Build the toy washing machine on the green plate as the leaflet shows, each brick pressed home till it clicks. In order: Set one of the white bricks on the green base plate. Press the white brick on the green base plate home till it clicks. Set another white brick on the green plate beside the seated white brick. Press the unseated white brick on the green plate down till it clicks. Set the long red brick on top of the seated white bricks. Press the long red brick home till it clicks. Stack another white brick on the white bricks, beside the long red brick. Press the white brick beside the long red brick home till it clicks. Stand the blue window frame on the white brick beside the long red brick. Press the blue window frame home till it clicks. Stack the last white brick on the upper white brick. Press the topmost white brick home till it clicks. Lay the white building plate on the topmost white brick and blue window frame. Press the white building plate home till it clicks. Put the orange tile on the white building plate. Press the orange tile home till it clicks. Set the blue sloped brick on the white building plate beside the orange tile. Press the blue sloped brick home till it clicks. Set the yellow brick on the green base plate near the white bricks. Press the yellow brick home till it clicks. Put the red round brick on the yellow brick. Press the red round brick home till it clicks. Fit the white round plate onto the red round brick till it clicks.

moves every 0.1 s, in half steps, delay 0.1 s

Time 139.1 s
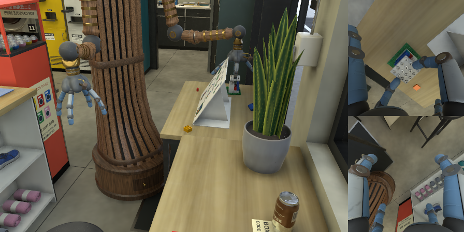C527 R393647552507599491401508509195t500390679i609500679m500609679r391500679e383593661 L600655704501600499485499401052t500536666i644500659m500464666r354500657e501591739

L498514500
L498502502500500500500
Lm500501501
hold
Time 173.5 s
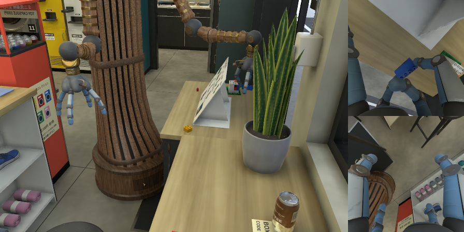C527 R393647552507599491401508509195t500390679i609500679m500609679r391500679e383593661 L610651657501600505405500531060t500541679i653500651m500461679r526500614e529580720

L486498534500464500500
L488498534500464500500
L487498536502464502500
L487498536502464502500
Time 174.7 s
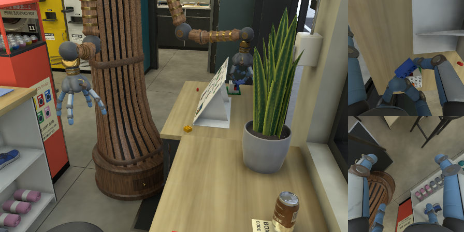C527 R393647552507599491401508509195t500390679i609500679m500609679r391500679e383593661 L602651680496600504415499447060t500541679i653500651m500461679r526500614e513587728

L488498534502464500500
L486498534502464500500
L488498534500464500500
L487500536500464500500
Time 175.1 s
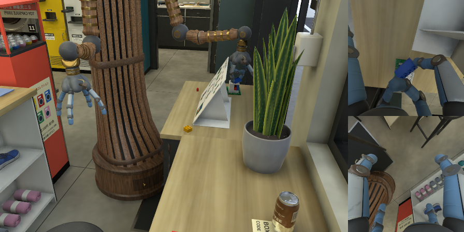C527 R393647552507599491401508509195t500390679i609500679m500609679r391500679e383593661 L599651688495600503433499426060t500541679i653500651m500461679r526500614e508589730

L485500536500464500500
L485500536500464500500
L487502536500464500500
L488504534502464500500
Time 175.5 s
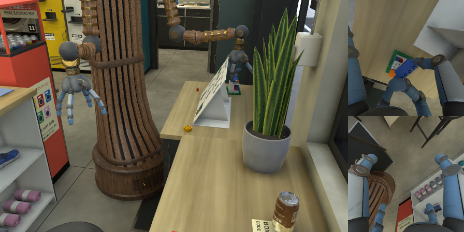C527 R393647552507599491401508509195t500390679i609500679m500609679r391500679e383593661 L596652695495600501457499410060t500541679i653500651m500461679r526500614e503590732

L486506534502464502500
L488510530500470500500
L492514523500482500500
L494512513500492500500
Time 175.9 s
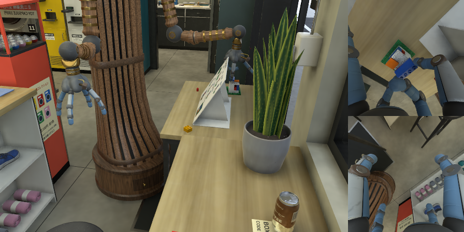C527 R393647552507599491401508509195t500390679i609500679m500609679r391500679e383593661 L594653703494600500483499402060t500541679i653500651m500461679r526500614e499591734

L497506506
hold
L500498500500500500500
hold
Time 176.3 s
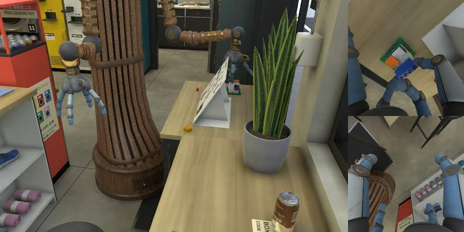C527 R393647552507599491401508509195t500390679i609500679m500609679r391500679e383593661 L593655704494600500486499401060t500541679i653500651m500461679r526500614e497592735

L502500502
L506504503500498498500
L508506501
L506506501500500498500
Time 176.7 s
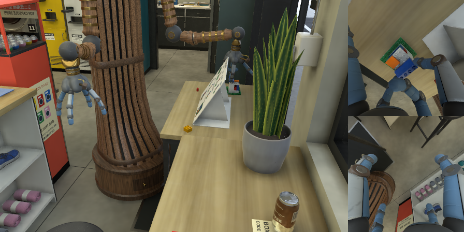C527 R393647552507599491401508509195t500390679i609500679m500609679r391500679e383593661 L594656704494600500487499401060t500541679i653500651m500461679r526500614e498591735

L502504500
L498504502
L498504502
hold
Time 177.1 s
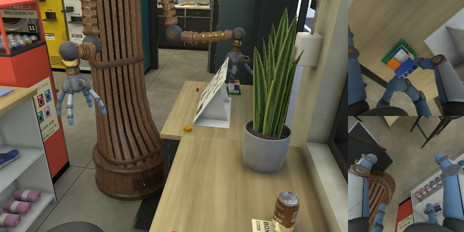C527 R393647552507599491401508509195t500390679i609500679m500609679r391500679e383593661 L595657704495600500487499401060t500541679i653500651m500461679r526500614e498591735

hold
Lt500509500m500493500
Lt500513500m500494499
Lt500512499
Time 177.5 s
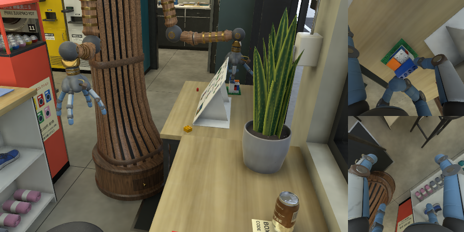C527 R393647552507599491401508509195t500390679i609500679m500609679r391500679e383593661 L595657704495600500487499401066t500544679i653500651m500459679r526500614e498591735

Lt500505500m500492500
Lt500499500
Lt500497501m500496501
Lt500497500
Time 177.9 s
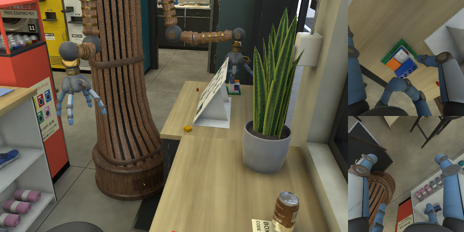C527 R393647552507599491401508509195t500390679i609500679m500609679r391500679e383593661 L595658704495600500487499401081t500552679i653500651m500451678r526500614e498591735

hold
hold
L500480502
L499464506
L499468528
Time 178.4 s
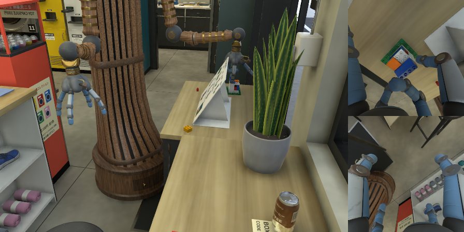C527 R393647552507599491401508509195t500390679i609500679m500609679r391500679e383593661 L595656704495600500487499401080t500550679i653500651m500451679r526500614e498591735

L499480551
L501490551
L503500541
L501506529
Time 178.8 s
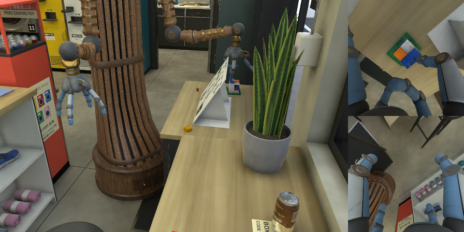C527 R393647552507599491401508509195t500390679i609500679m500609679r391500679e383593661 L595651713495600500487499401080t500550679i653500651m500451679r526500614e497592736

L499510518500500500500
L500514510
L499516508
L499518508
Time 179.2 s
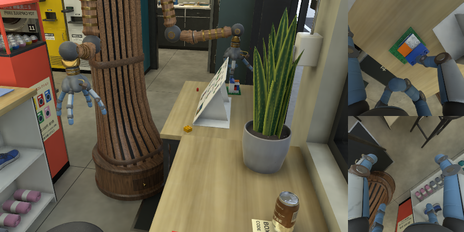C527 R393647552507599491401508509195t500390679i609500679m500609679r391500679e383593661 L595653717495600499487499401080t500550679i653500651m500451679r526500614e497592737

L499524508
L498528510t500501501
L498532510t500501502
L498532510t500500503
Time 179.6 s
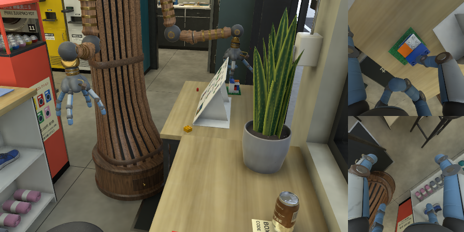C527 R392647552508599491401508509195t500390679i609500679m500609679r391500679e383593661 L596655718496600497486496401080t500550678i653500651m500451679r526500614e497592737

L499526508t500498504
L497514504t500497504
L496500499t500496503
L496490497t500496501
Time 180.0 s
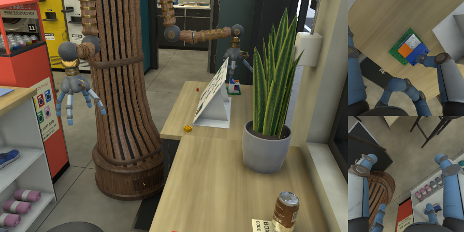C527 R392647552508599491401508509195t500390679i609500679m500609679r391500679e383593661 L596655718496600495486494401080t500550681i653500651m500451679r526500614e497592737

L496482497t500496498
L496472499t500502496
L496468501t500502496
L498480502t500503499
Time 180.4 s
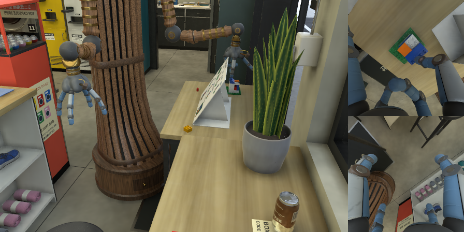C527 R393646552507599491401508509195t500390679i609500679m500609679r391500679e383593661 L595651717495600499487498401076t500546680i653500651m500451679r526500614e497592737

L498494502
Lt500501501
hold
hold
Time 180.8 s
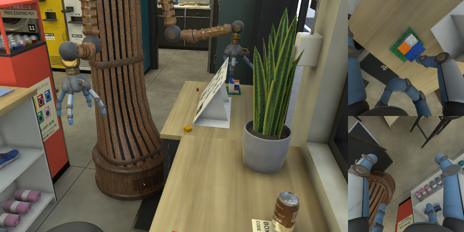C527 R393647552507599491401508509195t500390679i609500679m500609679r391500679e383593661 L595648717495600500487499401079t500549679i653500651m500451679r526500614e497592736

hold
Lt500521502i499500500m500491500r496500511
Lt500522502i489500511
Lt500522501i489500511m500491500r496500511
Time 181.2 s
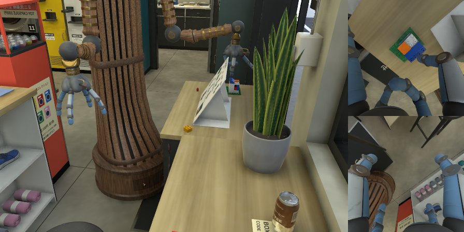C527 R393646552507599491401508509195t500390679i609500679m500609679r391500679e383593661 L595648717495600500487499401094t500560680i651500653m500447679r524500618e497592736

Lt500522499i488500510r495500511
Lt500522498i488500510r494500511
Lt500522497i487500509r494500511
Lt500522495i487500509r493500511
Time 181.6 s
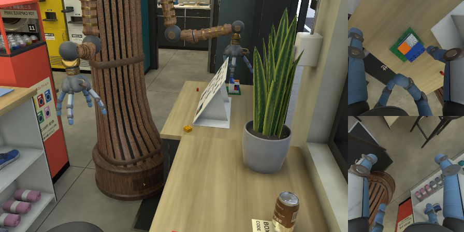C527 R393647552507599491401508509195t500390679i609500679m500609679r391500679e383593661 L595648717495600500487499401129t500589680i635500666m500441679r518500632e497592736

Lt500522494i487500508r493500511
Lt500521492i486500508r492500510
Lt500519492i486500507r492500510
Lt500514494i486500507r491500510
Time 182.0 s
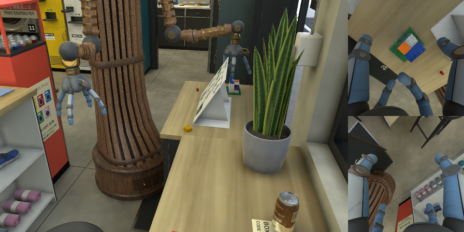C527 R393647552507599491401508509195t500390679i609500679m500609679r391500679e383593661 L595648717495600500487499401156t500616672i619500677m500440679r510500645e497592736

Lt500509497i485500506r491500510
Lt500491507i505500497m500509500r506500499
Lt500497504i505500497m500506502r492500508
Lt500510494i485500504m500506502r490500509
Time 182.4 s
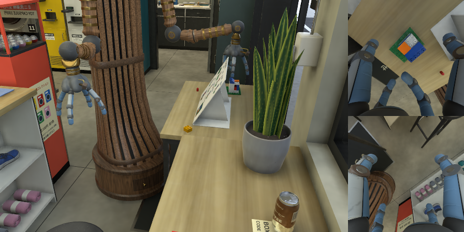C527 R393647552507599491401508509195t500390679i609500679m500609679r391500679e383593661 L595648717495600500487499401158t500621672i610500681m500444679r505500653e497592736

Lt500517490i485500505m500514497r490500509
Lt500515491i485500505m500514497r489500508
Li485500503m500514496r489500508
Lt500506496i485500503m500513495r489500508
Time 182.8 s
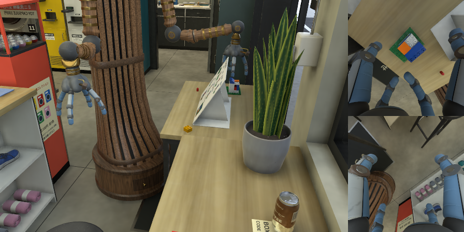C527 R393647552507599491401508509195t500390679i609500679m500609679r391500679e383593661 L595648717495600500487499401160t500637662i597500685m500458678r493500664e497592736

Lt500507495i485500503m500513495r488500507
Li485500502m500513495r488500507
Lt500505496i485500501m500512494r487500506
Lt500505496i485500501m500512493r487500506
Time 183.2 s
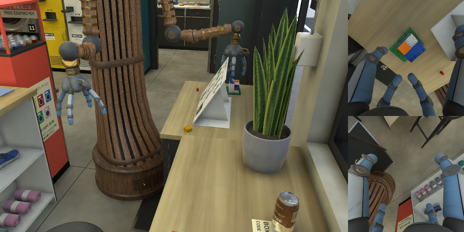C527 R393647552507599491401508509195t500390679i609500679m500609679r391500679e383593661 L595648717495600500487499401153t500645657i578500688m500473672r478500673e497592736

Lt500505496i485500500m500512493r489500505
Lt500505496i485500499m500511493
Li485500499m500511493
Li487500498m500511492
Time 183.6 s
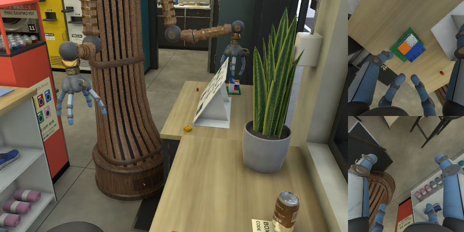C527 R393647552507599491401508509195t500390679i609500679m500609679r391500679e383593661 L595648717495600500487499401145t500651653i559500688m500486664r466500679e497592736

Li490500498m500510492
Li493500498m500510491
Li494500498m500509491
Li495500498m500509491
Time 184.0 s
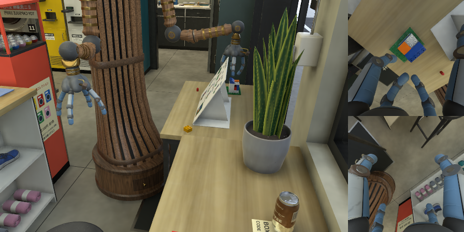C527 R393647552507599491401508509195t500390679i609500679m500609679r391500679e383593661 L595648717495600500487499401133t500651652i547500686m500499654r466500679e497592736

Li495500498m500508490e500498490
Li495500498m500508490
Li496500498m500508490
Li496500498m500507490
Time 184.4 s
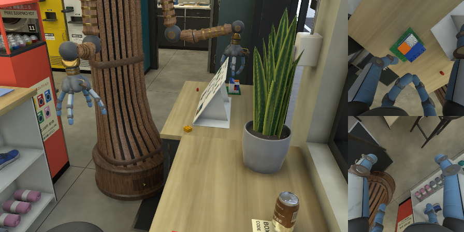C527 R393647552507599491401508509195t500390679i609500679m500609679r391500679e383593661 L595648717495600500487499401123t500651652i541500683m500509642r466500679e497591735

Li496500498m500507489e500500490
Li496500498m500506489
Li497500497m500506489
Li497500498m500505489
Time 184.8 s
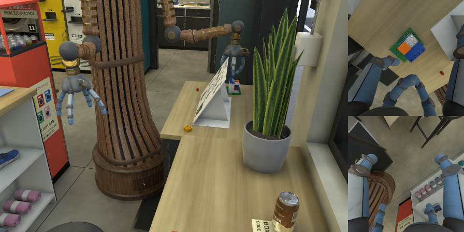C527 R393647552507599491401508509195t500390679i609500679m500609679r391500679e383593661 L595649717495600500487499401115t500651652i537500681m500517629r466500679e497592734

Lm500505491e500500488
Lm500505492
Lm500505493
L491494506m500504494
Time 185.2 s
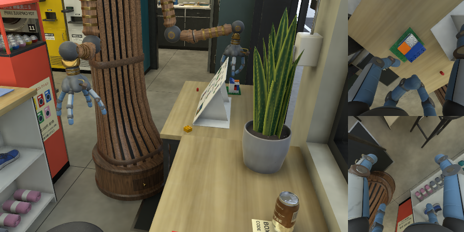C527 R393647552507599491401508509195t500390679i609500679m500609679r391500679e383593661 L595649717495600500487499401109t500651652i535500679m500523618r466500679e496592733

L474486520499502496500
L453482534498504489500
L432486549497508485500
L420488549495510483500
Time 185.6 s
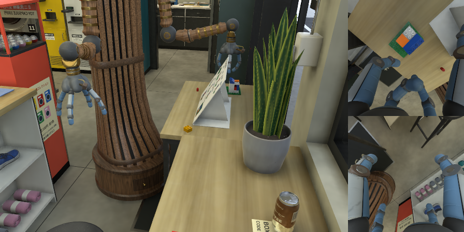C527 R393647552507599491401508509195t500390679i609500679m500609679r391500679e383593661 L588646722501600499485499401106t500651652i535500679m500526614r466500679e489593738

L413490529495510481500e381492574
L408494504495512481500e377482563
L412496472493512482500e389476563
L422498445491512482500e411470575
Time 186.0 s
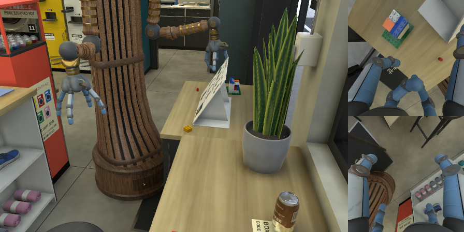C527 R392646552507599491401508509195t500390679i609500679m500609679r391500679e383593661 L569644726515599495476498403106t500651652i534500679m500526614r465500679e463591754

L434500427487512481500e433466577
L441502420483512483500e444468563
L446504415481514482500
L453504412479516484500
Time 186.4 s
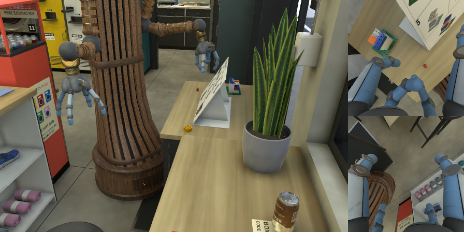C527 R393647552507599491401508509195t500390679i609500679m500609679r391500679e383593661 L556644709528595483467493406106t500651652i534500679m500526614r465500679e446584769

L457504409478516486500
L462504408477516490500
L464506406480516496500
L468508407484516501500e521510496
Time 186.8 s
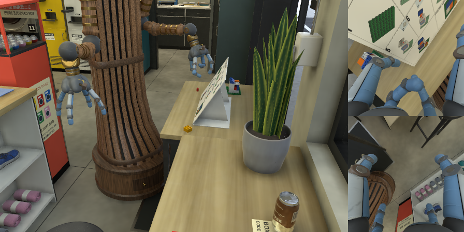C527 R392647552507599491401508509195t500390679i609500679m500609679r391500679e383593661 L546644688533588466455483412106t500651652i534500679m500526614r465500679e440580774

L472508406487516504500e535518486
L473506404491516506500e539520475
L473506404491514506500e543522467
L475508404493514507500
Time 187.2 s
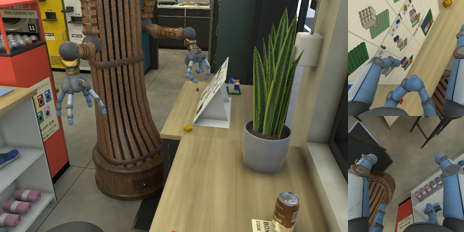C527 R393647552507599491401508509195t500390679i609500679m500609679r391500679e383593661 L540646665526586455446474420106t500651652i534500679m500526614r465500679e446584771

L475508404495514507500
L477508402497514508500
L479510403504514509500
L481510403510514512500
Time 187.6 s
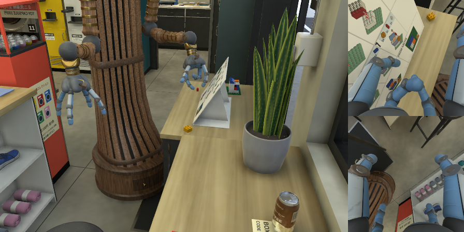C527 R392647552507599491401508509195t500390679i609500679m500609679r391500679e383593661 L534648643516586451439470426106t500651652i534500679m500526614r465500679e456589761

L481510401514514513500
L481510401516512511500
L481510401516512511500
L481508401516512511500
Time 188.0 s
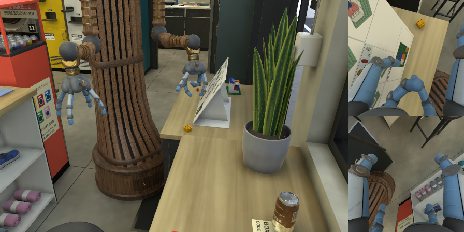C527 R393647552507599491401508509195t500390679i609500679m500609679r391500679e383593661 L529652620504592461435473429106t500651652i534500679m500526614r465500679e474593742

L483508401517512509500
L483508401517512509500
L482508399517512509500
L486510400517512509500
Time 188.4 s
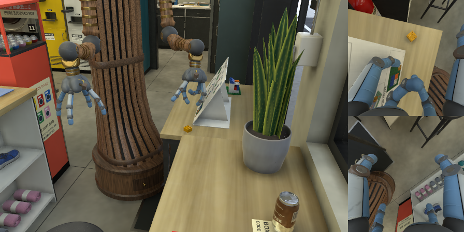C527 R392647552507599491401508509195t500390679i609500679m500609679r391500679e383593661 L525654598495596474430478432106t500651652i534500679m500526614r465500679e491590718

L484510406515512507500e547446374
L485510414513510506500
L486512432509508506500
L492512454504504503500
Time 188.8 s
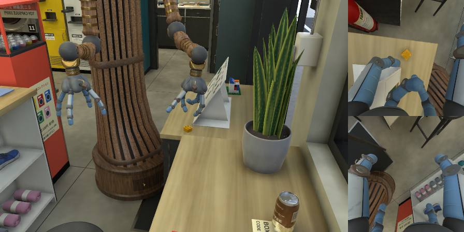C527 R392647552507599491401508509195t500390679i609500679m500609679r391500679e383593661 L521658577488599488426483435106t500651652i534500679m500526614r465500679e502579690

L496508479
L499500496498500502500
hold
hold
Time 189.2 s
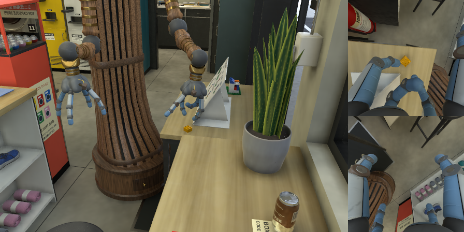C527 R392647552507599491401508509195t500390679i609500679m500609679r391500679e383593662 L520659573487599489425483436106t500651652i534500679m500526614r465500679e504573681

hold
hold
L502500502
L504500503
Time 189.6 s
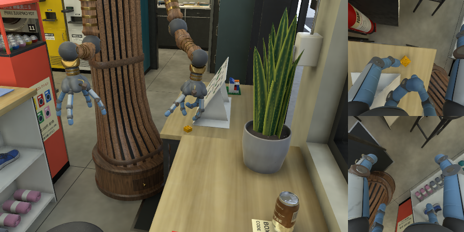C527 R392647552507599491401508509195t500390679i609500679m500609679r391500679e383593661 L520659573487598489425483436106t500651652i534500679m500526614r465500679e504573681

hold
hold
hold
L496524501
L492548499
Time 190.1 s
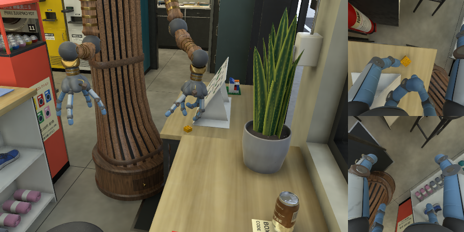C527 R392647552507599491401508509195t500390679i609500679m500609679r391500679e383593661 L521659573487598489425483436106t500651652i534500679m500526614r465500679e505573681

L492552497
L494544499
L496534501
L498526502
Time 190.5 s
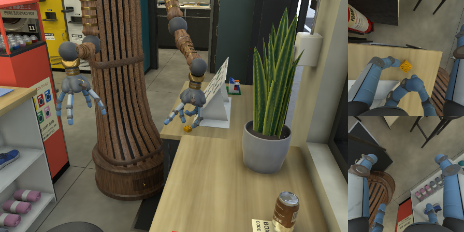C527 R392647552507599491401508509195t500390679i609500679m500609679r391500679e383593661 L519670571487598489425483436106t500651652i534500679m500526614r465500679e504570676

L498518502
L500512502
L500506502
hold
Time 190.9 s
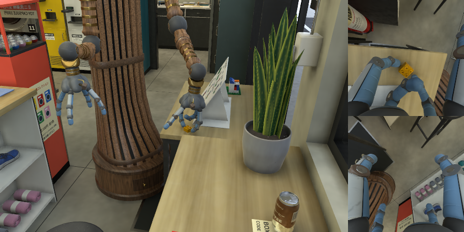C527 R392647552507599491401508509195t500390679i609500679m500609679r391500679e383593661 L519676571487598489425483436106t500651652i534500679m500526614r465500679e504568674

hold
hold
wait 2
L499496504
hold
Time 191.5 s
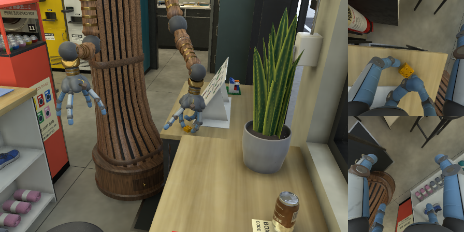C527 R392647552507599491401508509195t500390679i609500679m500609679r391500679e383593661 L519676571487598489425483436106t500651652i534500679m500526614r465500679e504568674

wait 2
Li494500501r506500501
hold
Li494500501r506500501
Li492500499r507500499
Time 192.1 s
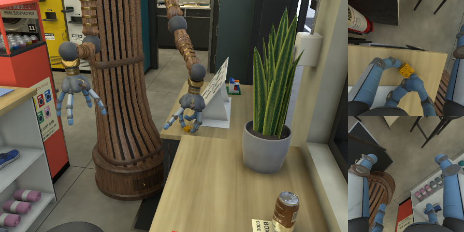C527 R392647552507599491401508509195t500390679i609500679m500609679r391500679e383593661 L519676571487598489425483436106t500651652i531500680m500526614r469500680e504568674

Li493500499r507500499
hold
hold
Li496500498r505500498
